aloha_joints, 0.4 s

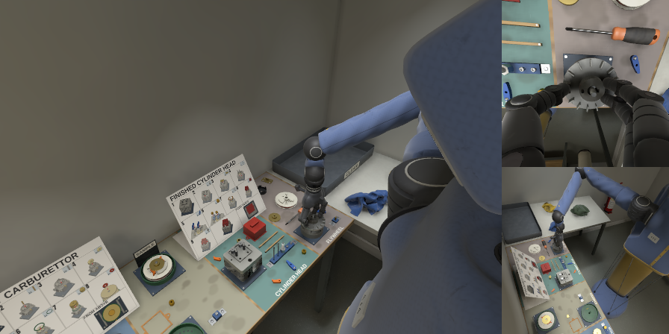R joints 78 101 -112 117 -61 -17 -144, 335 -712 93, -3 -8 -100, -39 -92 8, 55, tips 0 -39 176, 15 39 177, -15 39 178. Torso joints 921. Camera 208 230 1042, 32 -74 -59, -93 -37 -3
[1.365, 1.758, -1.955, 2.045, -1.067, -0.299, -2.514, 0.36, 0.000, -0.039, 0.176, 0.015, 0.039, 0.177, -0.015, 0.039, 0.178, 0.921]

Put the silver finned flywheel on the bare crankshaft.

[1.358, 1.754, -1.962, 2.041, -1.053, -0.303, -2.517, 0.27, 0.000, -0.027, 0.173, 0.015, 0.031, 0.176, -0.015, 0.031, 0.176, 0.921]
